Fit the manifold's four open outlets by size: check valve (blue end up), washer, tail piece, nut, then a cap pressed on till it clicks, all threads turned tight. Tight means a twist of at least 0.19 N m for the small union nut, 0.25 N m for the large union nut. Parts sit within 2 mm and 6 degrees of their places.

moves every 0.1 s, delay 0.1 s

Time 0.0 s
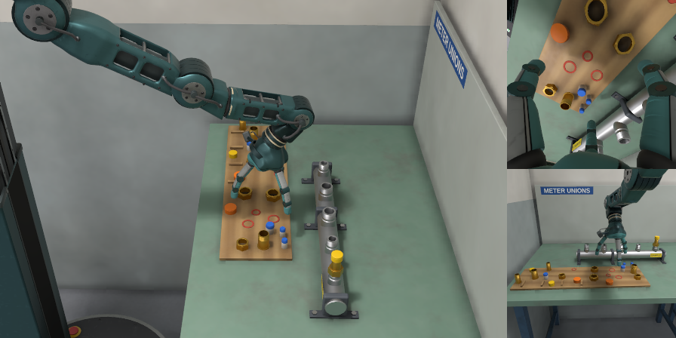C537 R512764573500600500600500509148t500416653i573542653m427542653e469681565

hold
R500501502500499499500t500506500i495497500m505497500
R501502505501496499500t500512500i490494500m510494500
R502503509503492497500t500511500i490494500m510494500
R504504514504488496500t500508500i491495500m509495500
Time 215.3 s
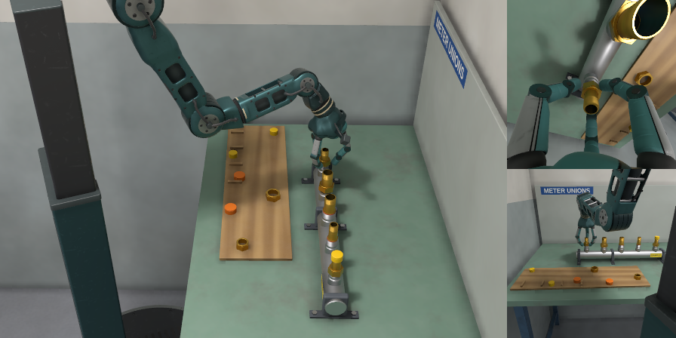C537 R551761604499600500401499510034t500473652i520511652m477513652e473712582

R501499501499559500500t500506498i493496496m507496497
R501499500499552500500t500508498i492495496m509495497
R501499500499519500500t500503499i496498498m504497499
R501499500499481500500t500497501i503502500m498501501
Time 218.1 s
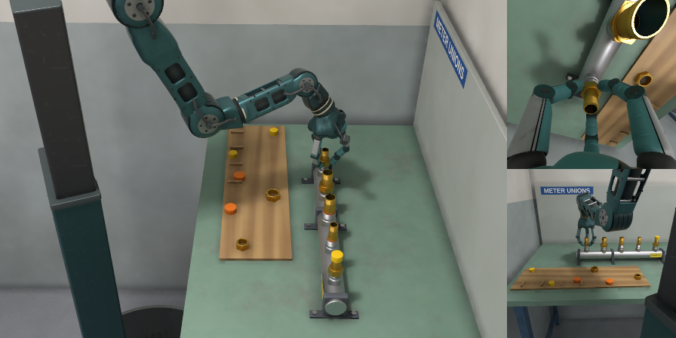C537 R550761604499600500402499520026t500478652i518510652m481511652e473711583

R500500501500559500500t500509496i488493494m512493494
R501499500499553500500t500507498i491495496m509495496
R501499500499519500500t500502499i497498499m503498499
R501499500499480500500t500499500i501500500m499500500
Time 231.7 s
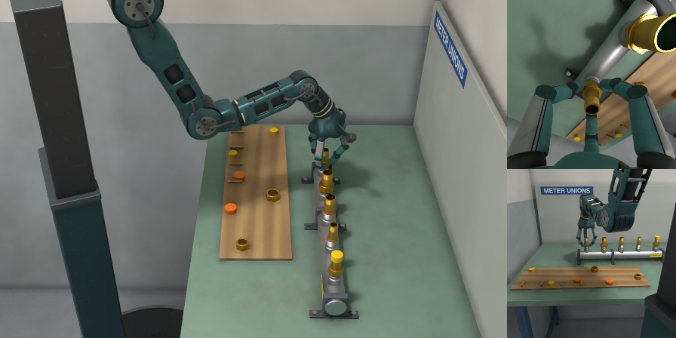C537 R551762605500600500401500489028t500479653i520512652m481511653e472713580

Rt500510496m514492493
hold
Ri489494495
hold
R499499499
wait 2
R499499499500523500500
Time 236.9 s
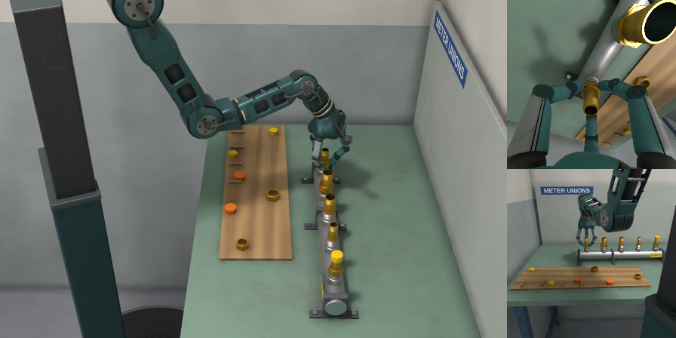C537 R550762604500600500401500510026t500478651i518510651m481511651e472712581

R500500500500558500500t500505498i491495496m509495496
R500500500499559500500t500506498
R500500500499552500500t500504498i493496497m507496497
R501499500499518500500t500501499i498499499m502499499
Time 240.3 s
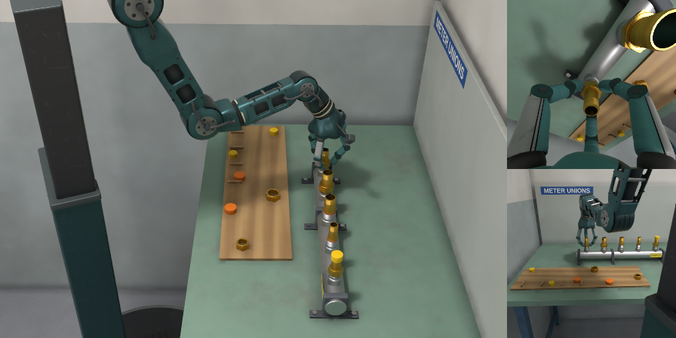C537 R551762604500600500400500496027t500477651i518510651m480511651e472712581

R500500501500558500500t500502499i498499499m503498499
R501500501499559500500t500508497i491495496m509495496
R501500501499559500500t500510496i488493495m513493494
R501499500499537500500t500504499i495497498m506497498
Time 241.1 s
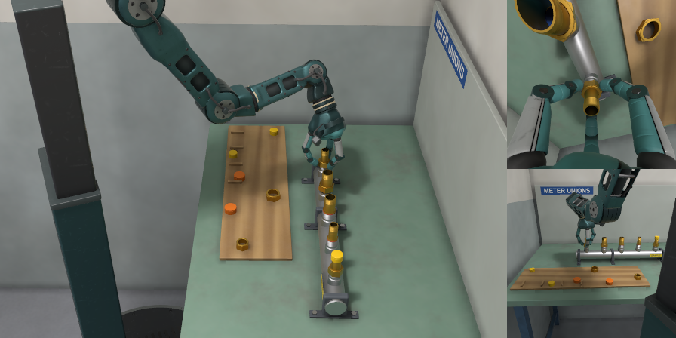C537 R551762605500600500432500573031t500476652i520512652m480512652e480708588

R500500499501442500500i504502500m496502500
R500500500501451499500t500504500i497498500m503498500
R501500500500467499500i497498500m503498500
R500500500500496500500t500504500
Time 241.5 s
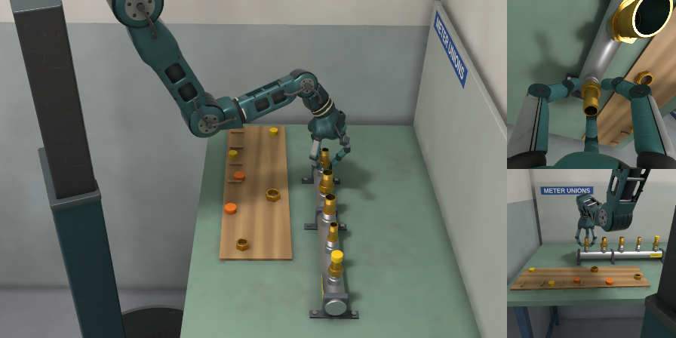C537 R550762604499600500401499511037t500472652i523513652m476514652e472712581

R499500500500528500500t500504500i496498500m503498500
R499501500500550500500t500499500i501500500m501499500
R500501500500558500500t500503498i496498498m504498498
R501500500500559500500t500508497i492495496m508495496
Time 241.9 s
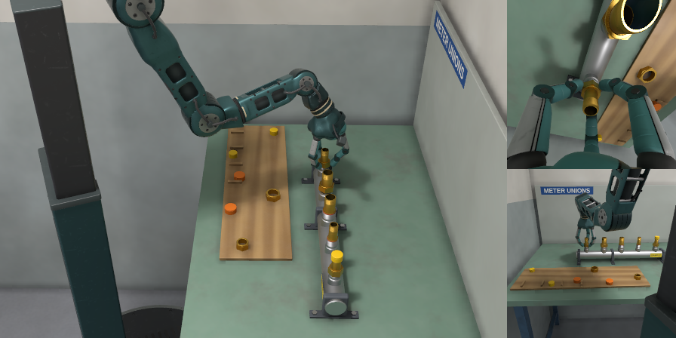C537 R550762604500600500405500530030t500476653i520511653m480512652e474711583

R501500500499559500500t500511496i488493495m511493495
R501499500499537500500t500504499i495497498m505497498
R501499500500498500500t500498500i501501500m499500500
R500499500500465500500t500497500i502501500m499501500
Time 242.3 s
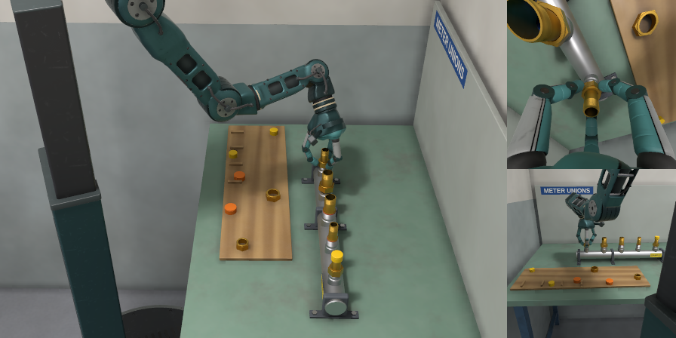C537 R550762604500600500450500587027t500478652i518511652m480511652e483705590

R500499500500448500500t500496500i502501500m498501500
R500500499500442500500t500496500i502501500m497502500
R500500499501441500500t500497500i504502500m496502500
R500500500501451499500t500504501i497498501m503498501
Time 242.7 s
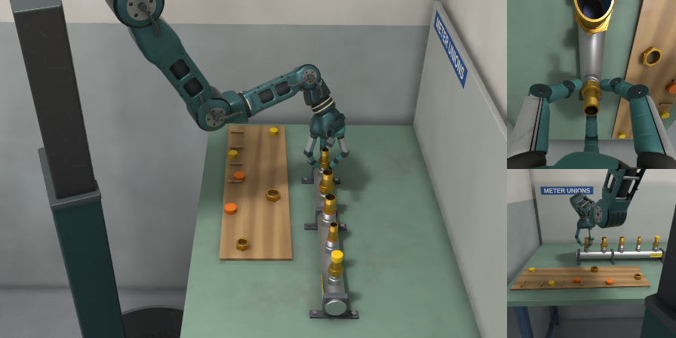C537 R550762604499600500408499540034t500473652i521512652m478513652e475710584

R501500500501468499500t500504501i497498501m503498501
R501500500500496499500t500504500i496498500
R500500500500528500500t500506500i495497500m505497500
R499500500500550500500i499499500m501499500
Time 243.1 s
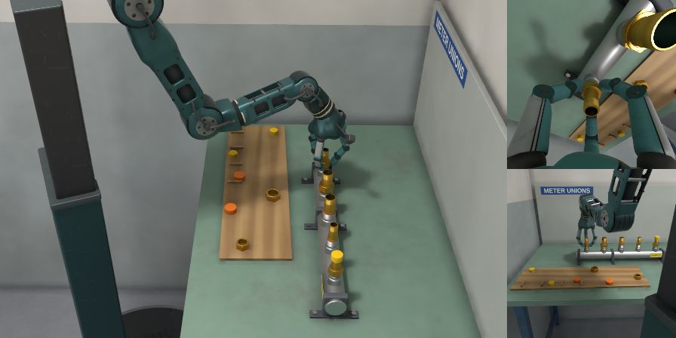C537 R551762604500600500400500493030t500476653i520511653m479512653e472712581

R500501500500558500500t500503499i496498498m504498498
R500501501499559500500t500506496i491495495m509495495
R500500501499559501500t500509495i487492493m514492493
R501499500500537500500t500505498i494496497m506496497
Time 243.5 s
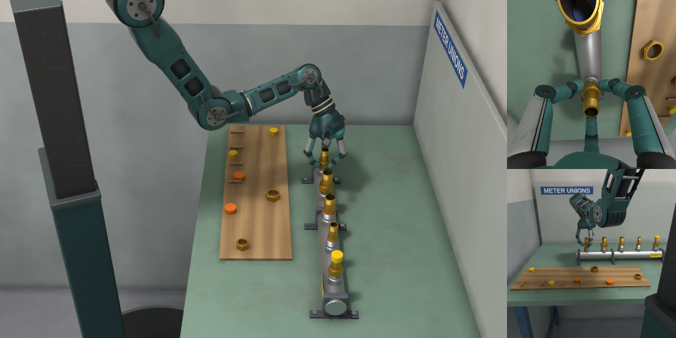C537 R550762604500600501419500558028t500478653i519511653m480512653e478709587

R501499500500498500500t500500501i501501501m499501501
R500499500500465500500t500498501i502501501m498501501
R499499500500448500500t500498501m497502501
R500500499501443500500t500497500i502501500m497502500
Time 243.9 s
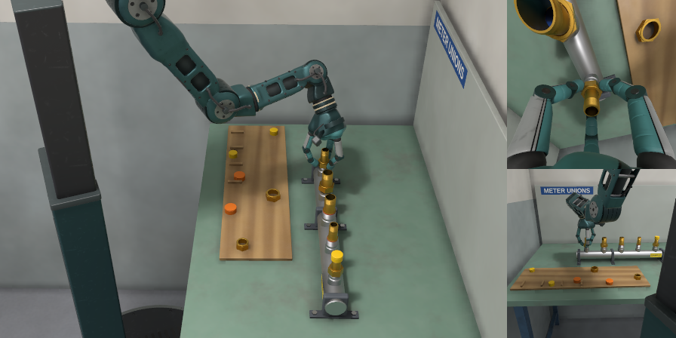C537 R551762605499600500432499573029t500477653i520511653m480512653e480707588

R501500499501442499500t500497500i503502500m497502500
R501500500500451499500t500503499i494497499m506497499
R501500500500467499500t500503499i494497499m506497499
R500500500500483499500t500502499i494497499
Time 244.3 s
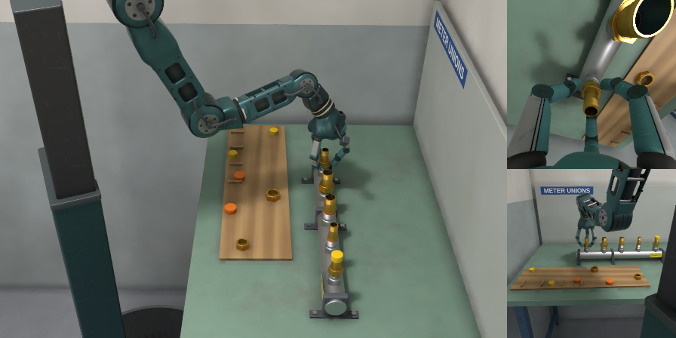C537 R550762604499600500400499504033t500475653i521512653m478513653e472712581

Rt500503499i496498498m503498499
R500500500500499500500t500507498i492495496m507496497
Rt500510496i487493493m512493494
Rt500507497i490494495m509495495
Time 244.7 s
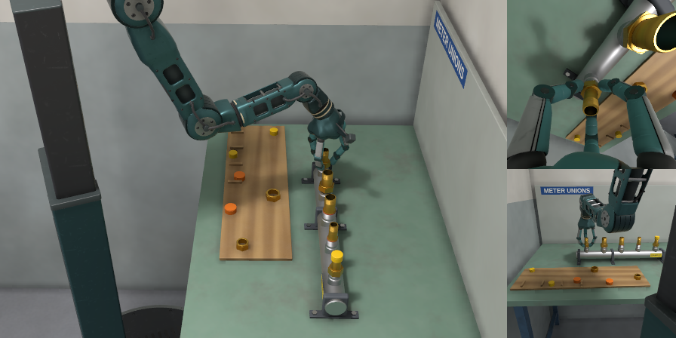C537 R550762604500600500401500489027t500478652i518511653m481511653e471713580

Rm508495496
hold
Rt500506498
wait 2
R500500500500523500500
R500500500500546500500
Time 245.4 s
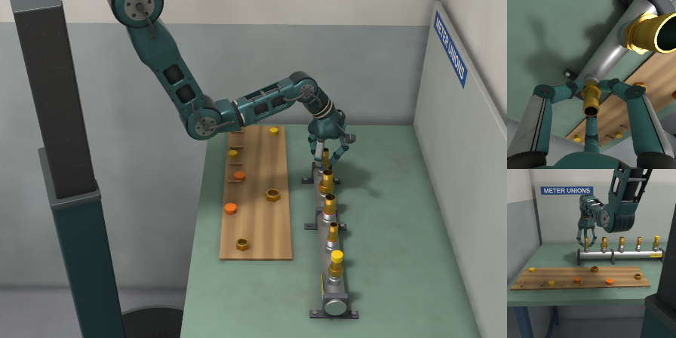C537 R550762604500600500401500489026t500478652i518510653m481511652e471713580

R500500501500558500500
R501500501500559500500t500507497i490494495m510495496
R501500501500559500500t500508496i488494494m511494495
R501500500500552500500t500507497i491495495m509495496
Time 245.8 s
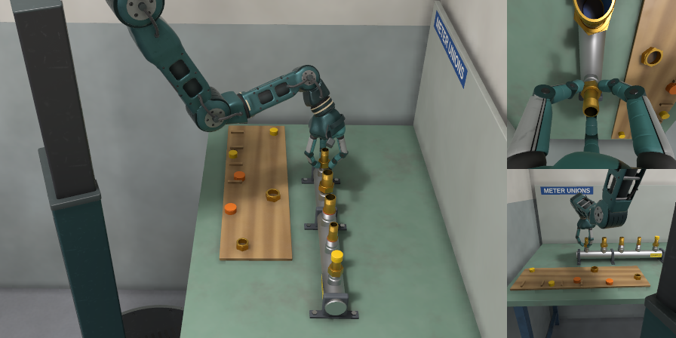C537 R550762604500600500419500558026t500478652i518510653m481511652e477709586

R501499500500518500500t500502500i497498499m503499499
R501499500500480500500t500499500i501500500m499500500
R500500500500454500500t500498500m499501500
R499500499500445500500t500498500i501500500m498501500
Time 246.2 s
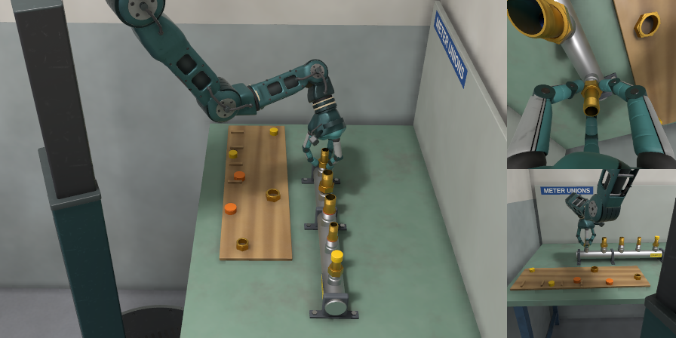C537 R551762605500600500439500579027t500478652i520511653m482511652e481707589

R499500499500442500500t500497500i501501500m497502500
R500500500500444500500t500501500i497498499m502499500
R501500500500459499500t500506498i492495496m508495497
R501500500501480499500t500510497i487492494m513493495
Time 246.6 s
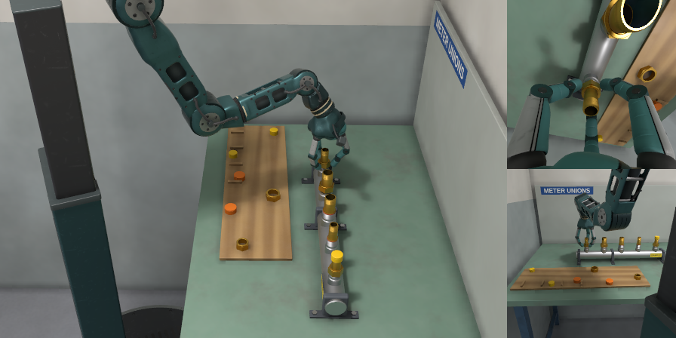C537 R550762605499600500401499511033t500474652i521512653m479512652e473712582

R500501500500512500500t500509496i486492493m513493494
R500500500500541501500t500505498i491495496m508495496
R500500500500556500500
R500500500500559500500i491495496
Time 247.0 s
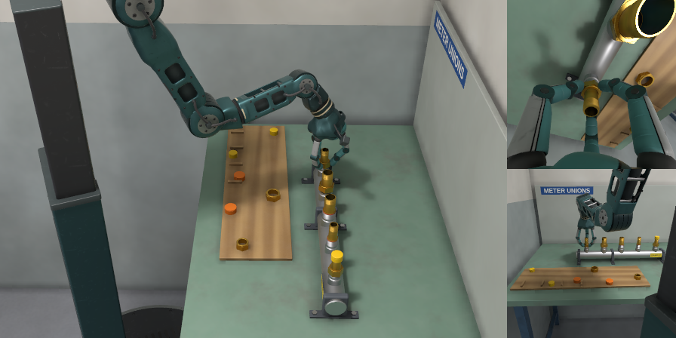C537 R550762605499600500402499520026t500478651i519511652m482511652e473712583

R500500500499559500500t500506498i489494496m510495496
R500500500499552500500t500505498i491495496m508496496
R500500500500518500500t500502499i497498499m503498499
R500500500500479500500t500499500i501500500m499500500
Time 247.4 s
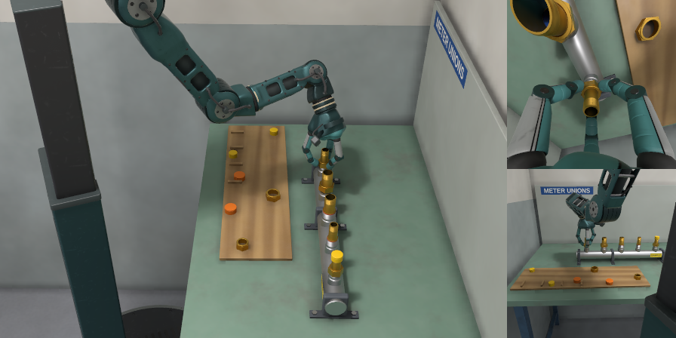C537 R551762605500600500440500580026t500478652i518511652m481511652e482706590

R500500500500454500500t500499500i501501500m499501500
R500499499500445500500t500498500i502501500m498501500
R500500499501442500500t500497500i502501500m498501500
R500500500501445499500t500499501i497498500
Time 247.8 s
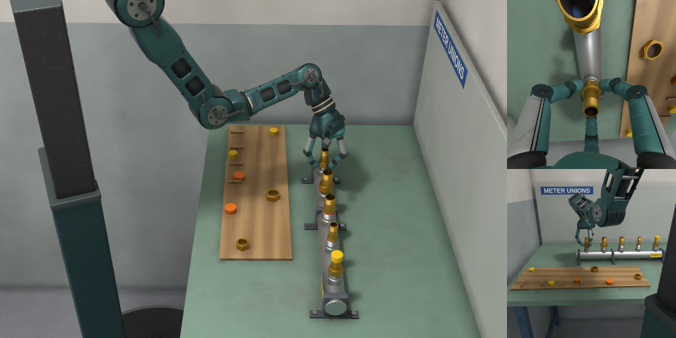C537 R550762605499600500413499549031t500476652i520512653m480512652e476710585

R501500500500459499500t500503499i495497498m505497498
R501500500500479499500t500507498i490494496m509495497
R500500500500512500500t500509497i487493494m512493495
R500500500500541500500t500506498i490494495m509495496
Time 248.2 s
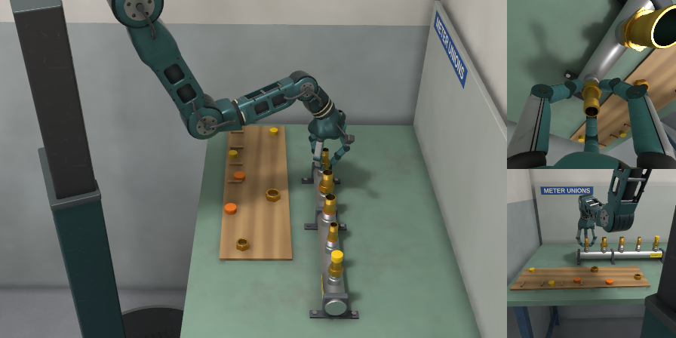C537 R551762605500600500400500494028t500477651i519511652m481511651e472712581

R500500500500556500500t500503499i493496497m507496498
R500500500500559500500t500504498i492496496m507496497
R500500500500559500500t500505498i491495495m508495496
R501500500499552500500t500504499i493496497m507496497
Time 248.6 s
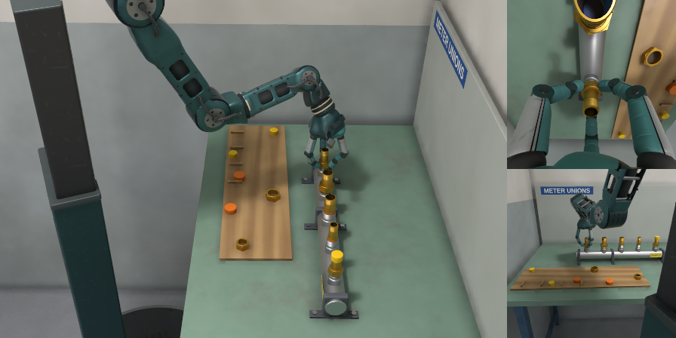C537 R550762605500600501413499549026t500478651i518511652m481511652e477709586

R501499500499518500500t500501499i498499499m502499499
R500499500500480500500t500499500i501500500m499500500
R500500500500454500500t500498500m499501500
R500500499500445500500t500498500i501501500m498501500
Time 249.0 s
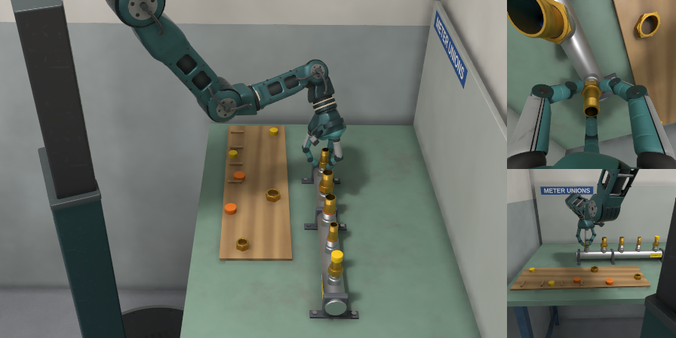C537 R551762605500600500445500583027t500478651i519511652m481511651e481707589

R500500499500442500500t500497500i502501500m497501500
R500500500501444500500t500499501i499499500m501500500
R501500500501459499500t500504499i493496497m507496498
R501500499500480499500t500508498i488493495m511494496
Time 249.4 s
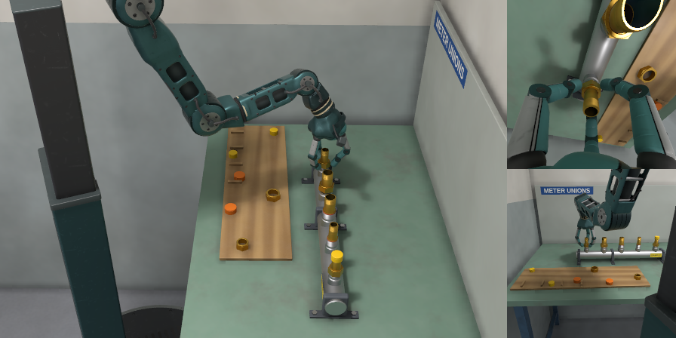C537 R550762605499600500402499521034t500474651i521512652m478512652e473712582

R500500500500512500500t500508497i488493494m511494495
R500500500500541500500
R500500500500556500500t500503499i493496497m506496497
R500500500500559500500m507496497
